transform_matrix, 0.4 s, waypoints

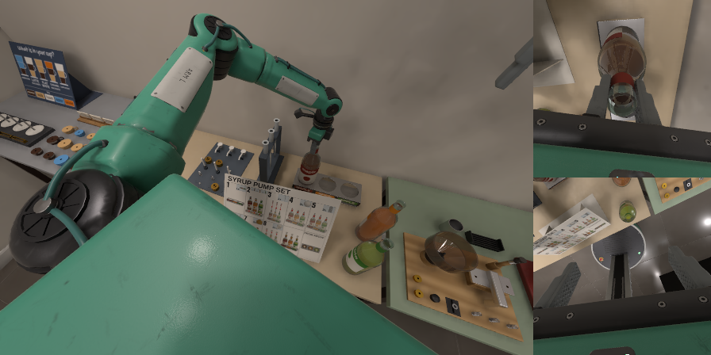R 487 -126 709, 0 0 -100, 0 -100 0, 110. L 677 197 264, 0 0 -100, 100 3 0, 28. Base. Head 35 54. Camera 118 43 831, 47 33 -82, 57 -82 0
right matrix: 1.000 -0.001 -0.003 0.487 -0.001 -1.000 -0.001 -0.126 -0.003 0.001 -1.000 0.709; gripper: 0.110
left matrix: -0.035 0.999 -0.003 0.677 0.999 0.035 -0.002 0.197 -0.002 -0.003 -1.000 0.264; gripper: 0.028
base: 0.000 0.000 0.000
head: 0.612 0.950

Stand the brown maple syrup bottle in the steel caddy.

right matrix: 1.000 -0.001 -0.003 0.485 -0.001 -1.000 0.000 -0.126 -0.003 0.000 -1.000 0.710
left matrix: -0.034 0.999 -0.002 0.676 0.999 0.034 -0.013 0.195 -0.013 -0.002 -1.000 0.264; gripper: 0.000
